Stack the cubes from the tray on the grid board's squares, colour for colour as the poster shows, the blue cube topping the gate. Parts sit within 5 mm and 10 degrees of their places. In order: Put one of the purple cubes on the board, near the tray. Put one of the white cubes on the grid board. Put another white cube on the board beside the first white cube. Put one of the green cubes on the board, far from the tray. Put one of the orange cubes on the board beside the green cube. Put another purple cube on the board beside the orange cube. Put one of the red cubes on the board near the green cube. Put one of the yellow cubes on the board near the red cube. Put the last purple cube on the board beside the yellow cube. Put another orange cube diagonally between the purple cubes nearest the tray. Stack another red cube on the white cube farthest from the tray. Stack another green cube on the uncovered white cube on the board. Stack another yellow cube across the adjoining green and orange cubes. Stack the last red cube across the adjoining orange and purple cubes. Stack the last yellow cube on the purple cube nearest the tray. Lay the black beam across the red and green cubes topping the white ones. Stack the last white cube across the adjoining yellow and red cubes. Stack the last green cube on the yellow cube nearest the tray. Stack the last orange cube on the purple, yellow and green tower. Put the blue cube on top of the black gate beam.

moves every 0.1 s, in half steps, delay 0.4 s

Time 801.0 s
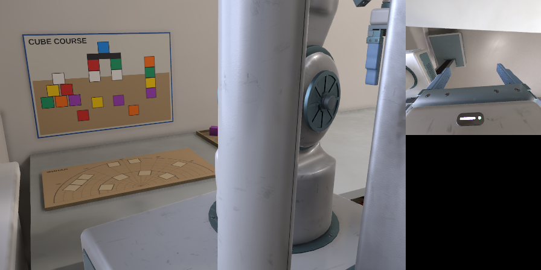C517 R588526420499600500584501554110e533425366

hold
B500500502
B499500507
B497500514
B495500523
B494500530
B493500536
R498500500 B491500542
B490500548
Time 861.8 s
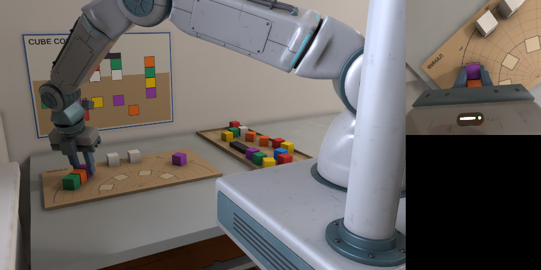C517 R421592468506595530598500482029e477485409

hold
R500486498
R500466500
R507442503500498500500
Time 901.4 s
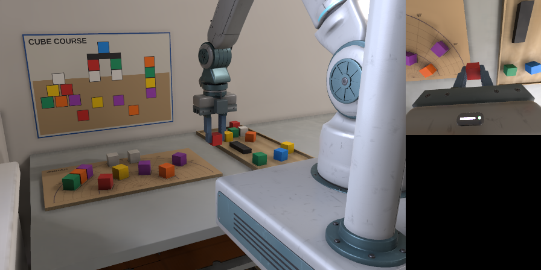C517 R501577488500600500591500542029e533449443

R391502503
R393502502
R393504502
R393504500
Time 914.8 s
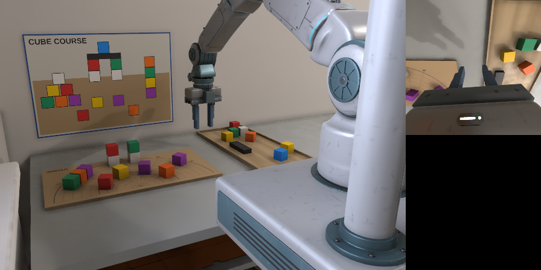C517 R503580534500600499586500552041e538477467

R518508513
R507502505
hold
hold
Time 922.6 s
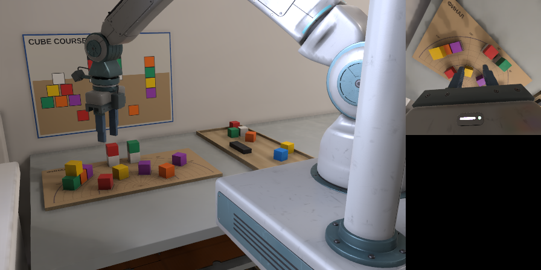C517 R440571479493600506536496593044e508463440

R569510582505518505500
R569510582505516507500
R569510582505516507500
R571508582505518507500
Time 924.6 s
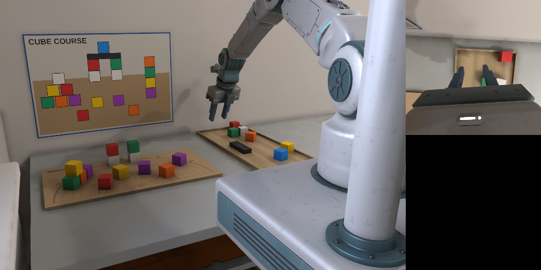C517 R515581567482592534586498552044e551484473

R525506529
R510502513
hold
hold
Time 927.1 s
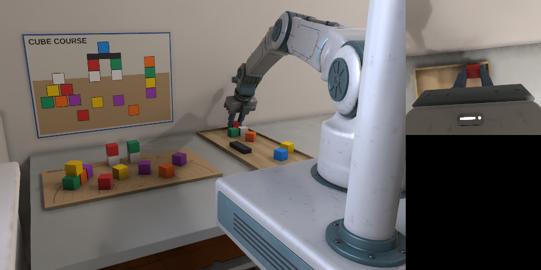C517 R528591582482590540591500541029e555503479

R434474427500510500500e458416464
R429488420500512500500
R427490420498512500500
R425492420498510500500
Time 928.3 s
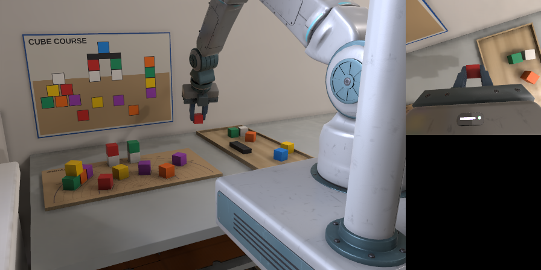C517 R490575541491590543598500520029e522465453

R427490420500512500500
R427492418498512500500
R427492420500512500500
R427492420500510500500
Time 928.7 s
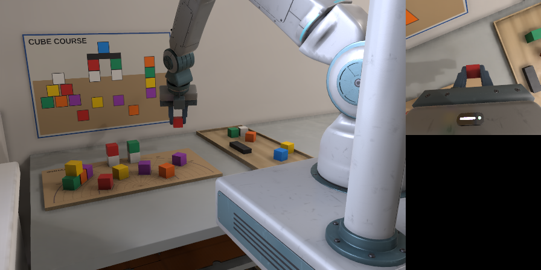C517 R474573524495590544599500512029e507462438

R427492418500510500500
R429492420500512500500
R427492420500512498500
R427492418500510498500
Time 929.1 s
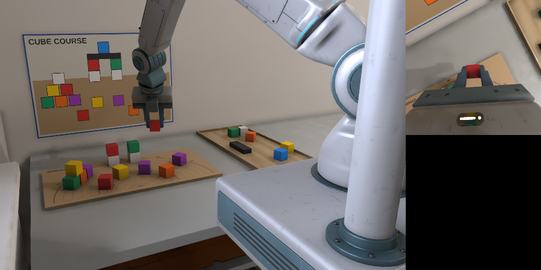C517 R458572506498590544600500503029e496462422

R427492418500510500500
R427492420500512500500
R427494420498512500500
R432500424500510500500
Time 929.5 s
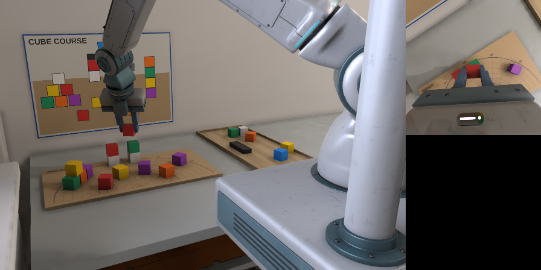C517 R443570489503590544600500495029e487465408

R439508431500508500500
R456518450500506500500
R473524470500506502500
R490518487
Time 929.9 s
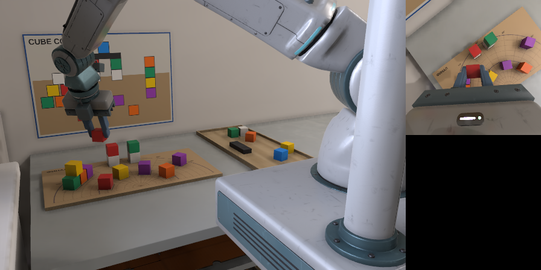C517 R427569472506590543599500486029e482471397

hold
R500500500
hold
R500502500
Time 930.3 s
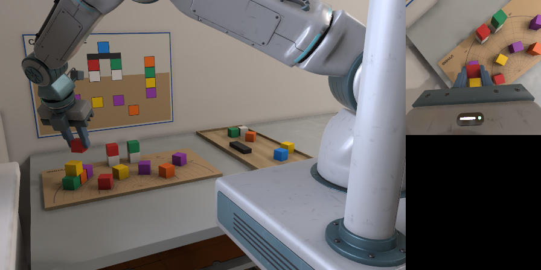C517 R420573465508590544598500482029e478477393

R502516502
R502530502
R500534502
R500530500
R500528500
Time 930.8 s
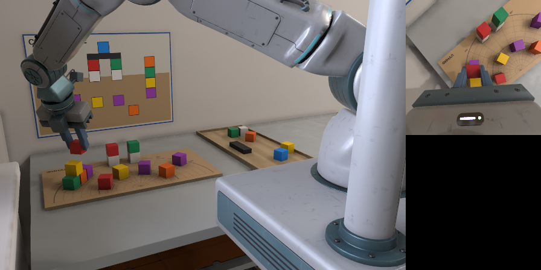C517 R420573465507590543598500482029e478477393

R500526500
R500520500
R500514500
hold
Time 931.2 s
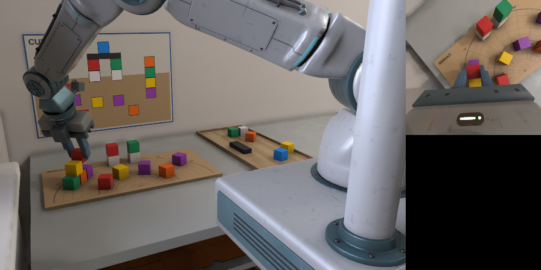C517 R420580465508590543598500482029e476481394

hold
R500502500498500500515
hold
hold
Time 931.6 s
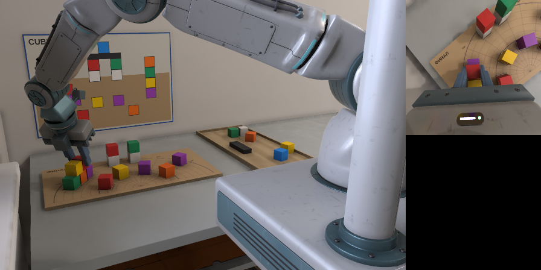C517 R420584465508590544598500482029e475483394

hold
R502496502
R502478502
R502456502
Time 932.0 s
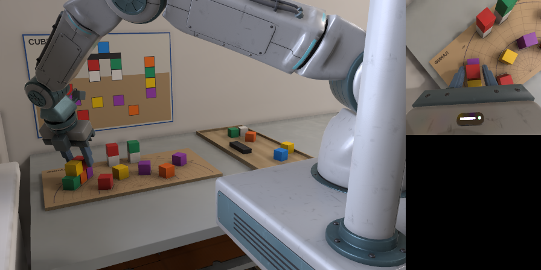C517 R420584465508590543598500482044e475483394

R509432503500498498500
R521426507498494498500
R551446518494490499500
R582476530491486497500
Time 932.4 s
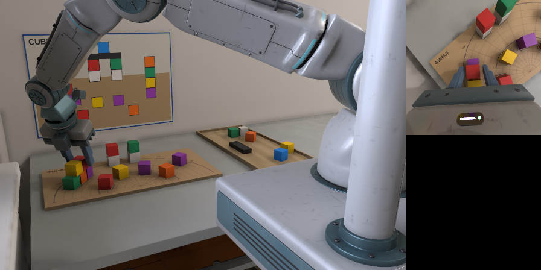C517 R420581465507590543598500482044e476480394

R597498536491484497500
R599508535491484497500
R598510533491484497500
R599510535491484497500
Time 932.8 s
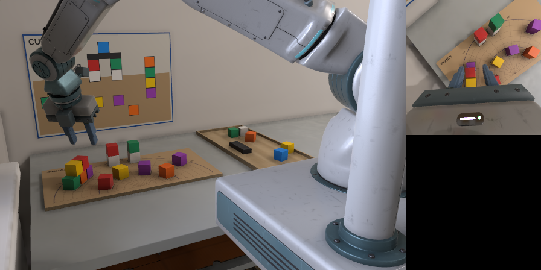C517 R428569468506591541599499488044e484467397

R599510535491484497500
R599512535490484498500
R599512535490484498500
R599510535491484497500
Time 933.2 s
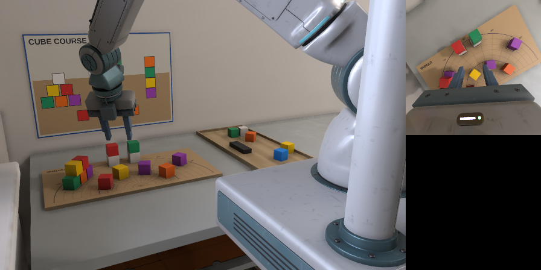C517 R449570475503593535600497501044e494456406

R600510533491484497500
R600512533491484497500
R599512535491484497500
R599512535491484495500
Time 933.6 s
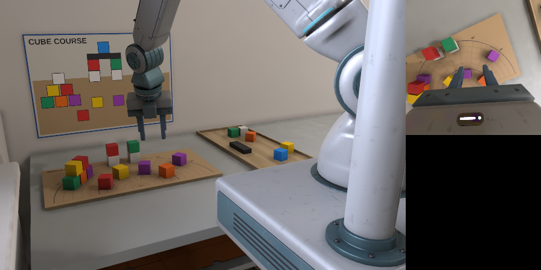C517 R470573482500596529599496513044e506450418

R601510535491484495500
R601510535490484498500
R601512535490484498500
R601512535491484497500
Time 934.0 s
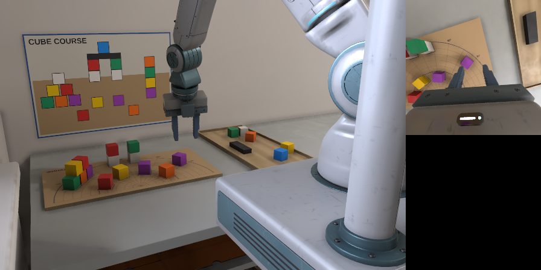C517 R492575489499597523597495525044e520447431

R600512533491482497500
R601510535491484497500
R601510535491484497500
R599510535491484497500
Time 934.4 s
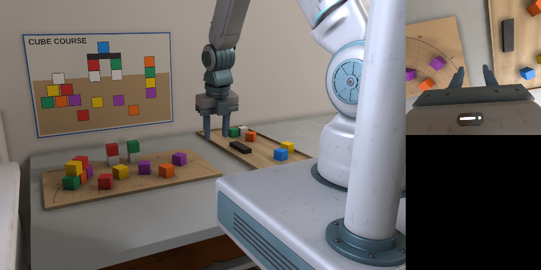C517 R513578497499599516593495537044e536447442

R600512533491484497500
R601510535491484497500
R596510532491484497500
R585510529491486497500
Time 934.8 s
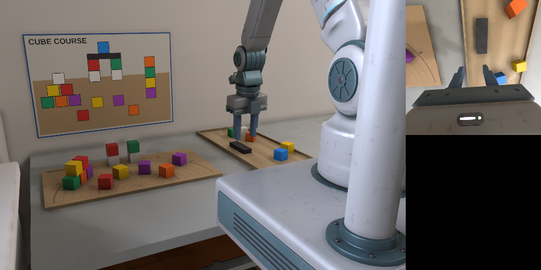C517 R534580504499600509587497549044e552450450

R568512524493490497500
R547510517496492499500
R523506507
hold
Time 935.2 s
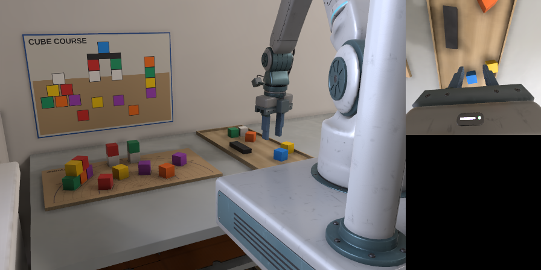C517 R555582511499600502580499559044e566454456

R500500500
hold
R500504500
R500518500
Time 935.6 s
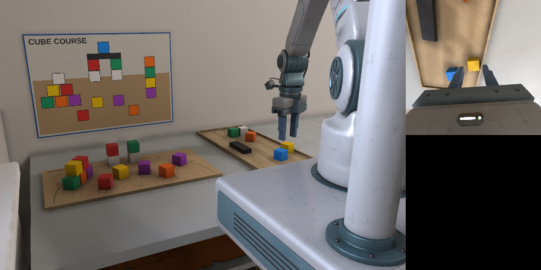C517 R564584514500600500577500563044e570457458

R500530500
R500532502
R498524502
R498518500
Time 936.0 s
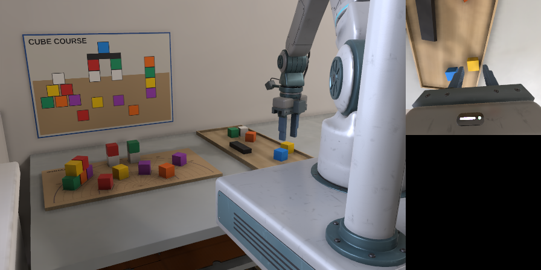C517 R564585514500600500578500563044e570458458

R500514500
hold
hold
hold
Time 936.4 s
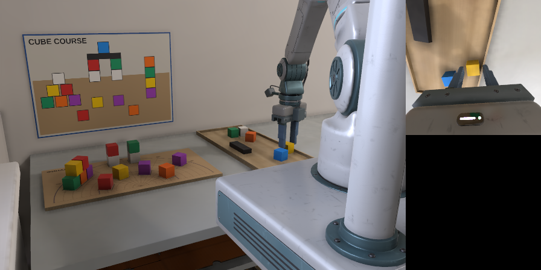C517 R564591514500600499578500563044e569461461

R500500500500498500460
R500500500500498500460
R500500500500500500471
hold
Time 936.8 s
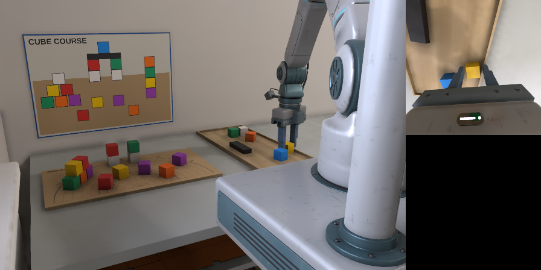C517 R564592514500600500578500563044e569462462

R500488500
R500468500
R491448497500498500500
R476434491500496500500
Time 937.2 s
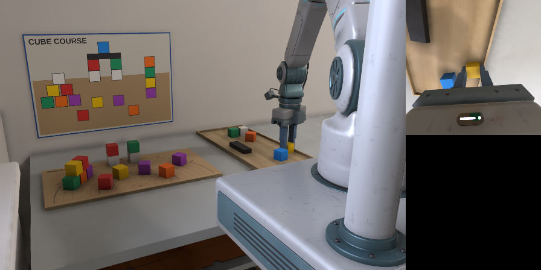C517 R564592514500600500577500564029e570462462

R451442483500494500500e483460466
R423464475500490500500e468472477
R404486470500488500500e455484485
R398498469500488500500
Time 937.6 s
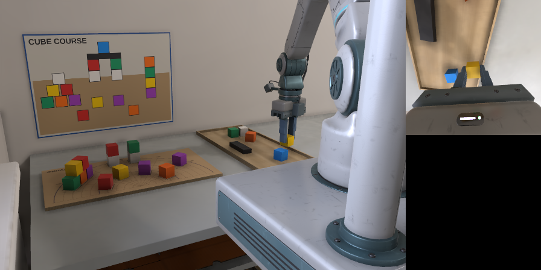C517 R562582513500600500576500565029e569456457

R398500469500488500500
R400500467498488500500
R400500467498488500500
R400502469500488500500
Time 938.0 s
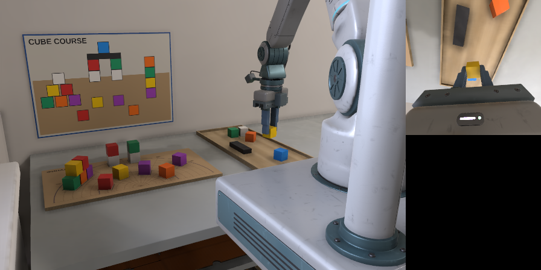C517 R543578508500600500571500570029e560451453

R400502469500486502500
R398502467500486502500
R400500469500488500500
R400500469500488500500
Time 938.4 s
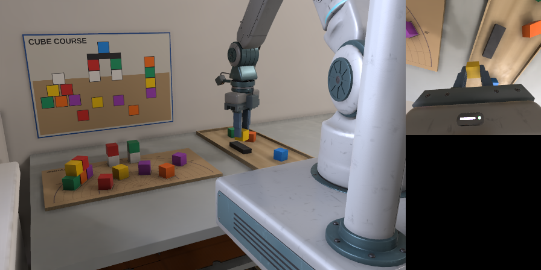C517 R521578501501600500564500577029e548451451

R402502469500488500500
R408504470500490500500
R421504476500492502500
R440504481500492502500
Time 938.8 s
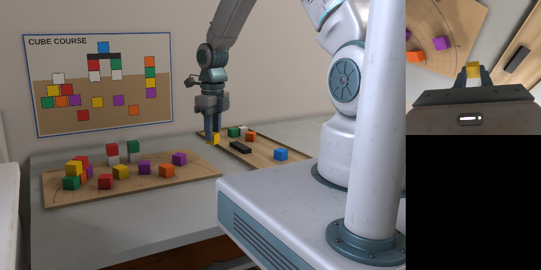C517 R500578494500600500557500582029e537453449

R464504487
R485502494500498500500
R498500500
R502500502
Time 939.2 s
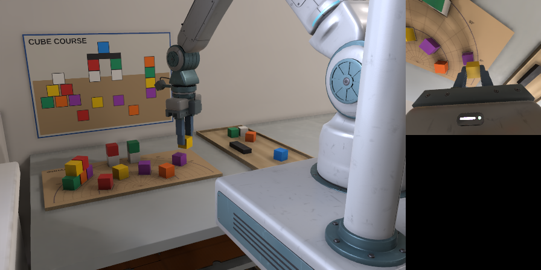C517 R483579489500600500551500586029e527456447

hold
hold
R500514500
R500526500
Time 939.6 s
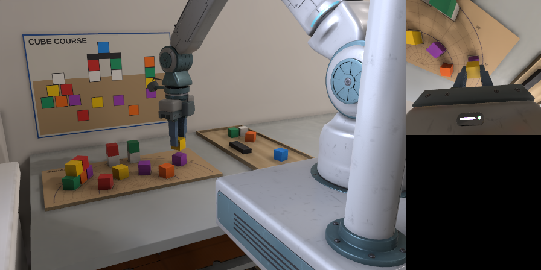C517 R481579488500600500550500587029e526456447

R500524500
R502514502
R502506502
hold
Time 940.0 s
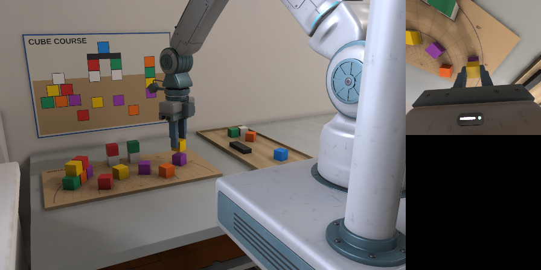C517 R481582488500600500550500587029e525458448

hold
R502504500500500500515
hold
R500502500
hold
